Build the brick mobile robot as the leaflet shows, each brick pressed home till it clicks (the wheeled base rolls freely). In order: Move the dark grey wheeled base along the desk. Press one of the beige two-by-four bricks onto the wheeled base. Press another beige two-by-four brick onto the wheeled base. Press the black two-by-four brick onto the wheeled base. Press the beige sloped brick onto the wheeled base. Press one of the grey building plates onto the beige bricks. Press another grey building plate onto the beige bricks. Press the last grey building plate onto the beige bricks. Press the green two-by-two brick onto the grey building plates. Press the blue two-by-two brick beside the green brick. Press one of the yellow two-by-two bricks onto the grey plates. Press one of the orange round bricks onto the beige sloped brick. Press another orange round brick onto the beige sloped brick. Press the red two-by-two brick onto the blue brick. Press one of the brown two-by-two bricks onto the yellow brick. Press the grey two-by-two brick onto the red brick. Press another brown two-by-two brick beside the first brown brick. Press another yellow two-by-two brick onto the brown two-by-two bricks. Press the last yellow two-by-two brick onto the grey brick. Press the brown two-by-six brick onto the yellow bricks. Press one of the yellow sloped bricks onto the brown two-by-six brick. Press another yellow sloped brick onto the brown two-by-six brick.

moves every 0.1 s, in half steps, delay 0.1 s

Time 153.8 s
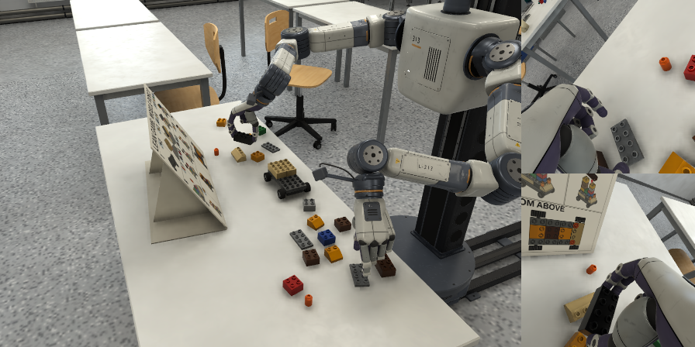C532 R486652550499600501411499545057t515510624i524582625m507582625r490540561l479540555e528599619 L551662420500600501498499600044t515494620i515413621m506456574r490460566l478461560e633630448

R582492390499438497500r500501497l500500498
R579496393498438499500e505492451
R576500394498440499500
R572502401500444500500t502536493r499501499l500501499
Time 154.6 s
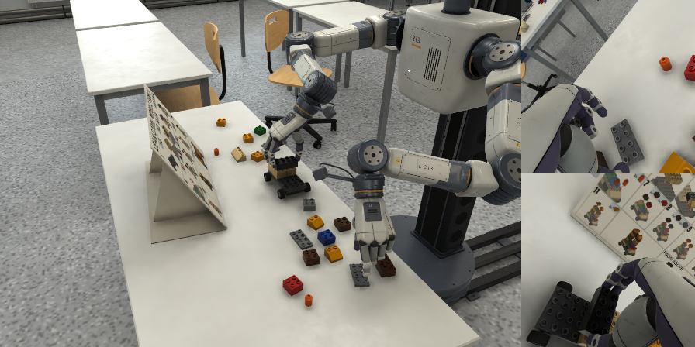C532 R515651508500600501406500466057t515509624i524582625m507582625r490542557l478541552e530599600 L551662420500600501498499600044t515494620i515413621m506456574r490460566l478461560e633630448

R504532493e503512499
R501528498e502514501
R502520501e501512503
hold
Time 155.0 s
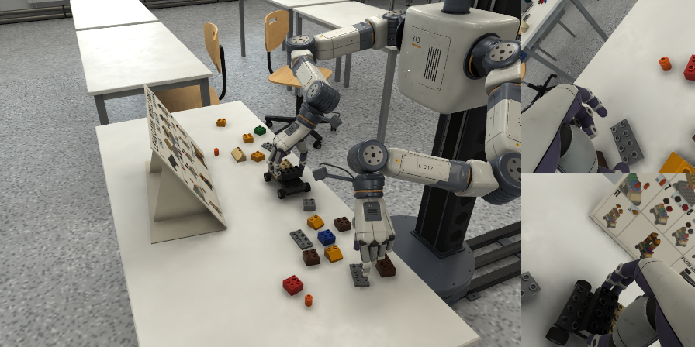C532 R517658506500600500408500461057t515509624i524582625m507582625r490542556l478542551e531602599 L551662420500600501498499600044t515494620i515413621m506456574r490460566l478461560e633630448

hold
R500500500
hold
R499500504502500501500
R498500508504498501500
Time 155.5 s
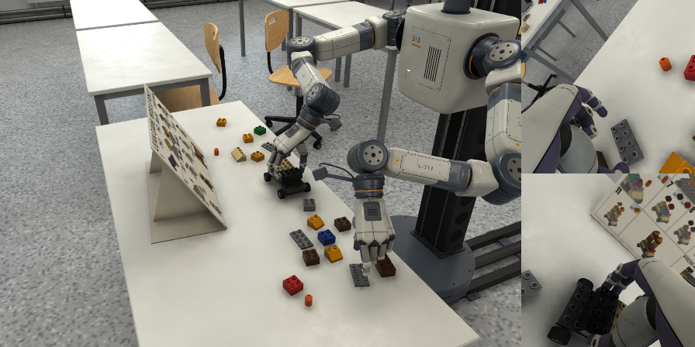C532 R517659506500600500408500461057t515509624i524582625m507582625r490542556l478542551e531602599 L551662420500600501498499600044t515494620i515413621m506456574r490460566l478461560e633630448

R498502508
hold
R500504500
R498504499
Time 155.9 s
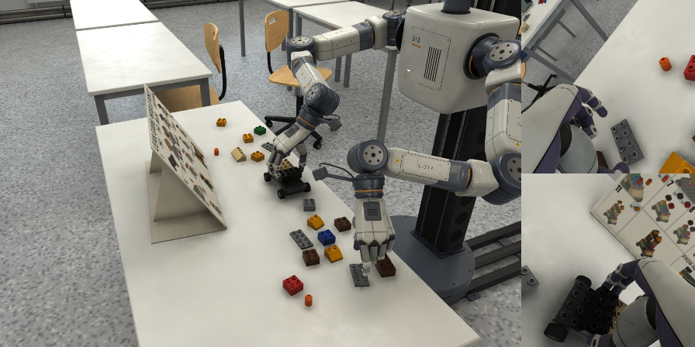C532 R517659507500600502408500460057t515509624i524582625m507582625r490542556l478542551e531602599 L551662420500600501498499600044t515494620i515413621m506456574r490460566l478461560e633630448

R498504499
R498504499
R500504500
hold
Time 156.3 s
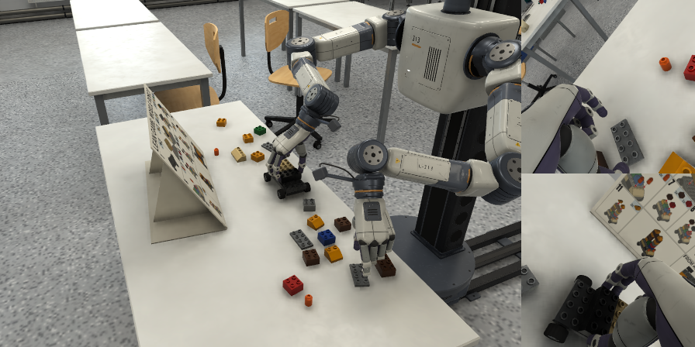C532 R517660507500600502408500460057t515509624i524582625m507582625r490542556l478542551e531603599 L551662420500600501498500600044t515494620i515413621m506456574r490460566l478461560e633630448

hold
R500508500
R500516500
R500526500
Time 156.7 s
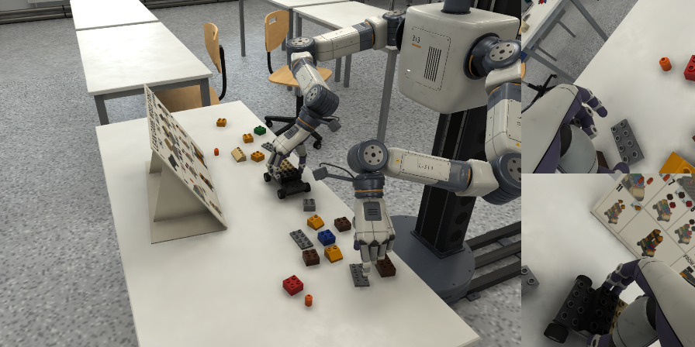C532 R517660507499600501408500460057t515509624i524581625m507581625r490542556l478542551e531603599 L552662420500600500498500600044t515494620i515413621m506456574r490460566l478461560e633630448

R499534502
R499540502
R499540502
R499540504
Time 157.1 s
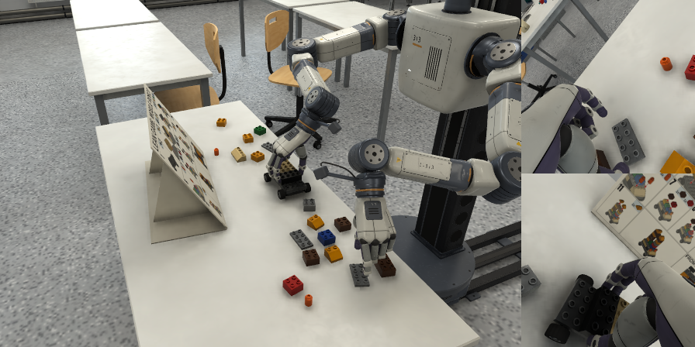C532 R517661506499600500408499460057t515509624i524581625m506581624r490542556l478542551e532604599 L552661420500600500498500600044t515494620i515413621m506456574r490460566l478461560e633630448

hold
hold
hold
R499518502503500499500e500500500
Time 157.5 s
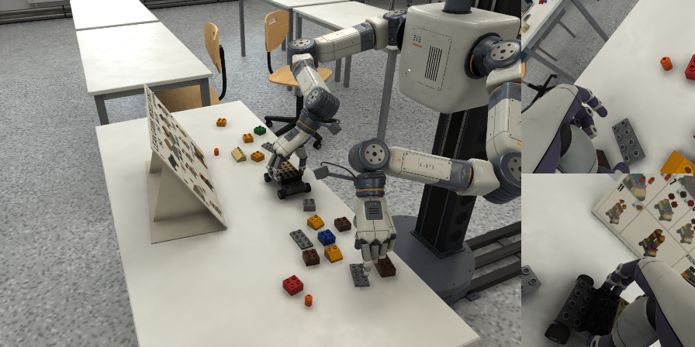C532 R517662506499600500408499460057t515508624i524580625m506580624r490542556l478542551e532604599 L552661420500600500498500600044t515494620i515413621m506456574r490460566l478461560e633630448

R500504500500500500500t502529496i499487499m500487498e498492499
R500502500t500510500i500496500m500495500
R499500502t500499500i500501500m500501500
Rt500497500i500503500m500503500
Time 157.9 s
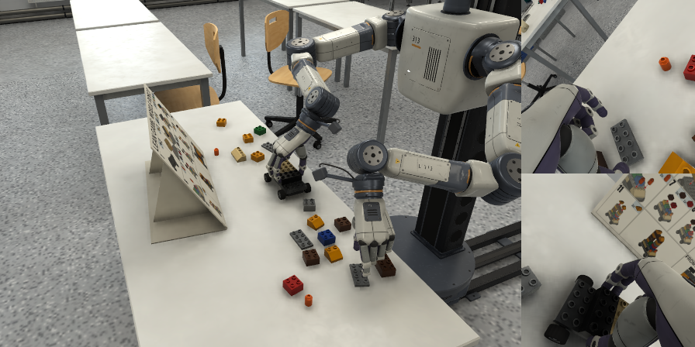C532 R516661506498600500408499460059t515507624i524581625m507581624r490542556l478542551e531603599 L551662420500600501498499600044t515494620i515413621m506456574r490460566l478461560e633630448

R500498500t500496500i500505500m500504500
R500482500t500492499i500511500m500511500r500500503l500499504
R497466501500502500500t500495500i500508500m500508501r500499504l500499503
R491462510500510500500t500499500r500500505l501498506
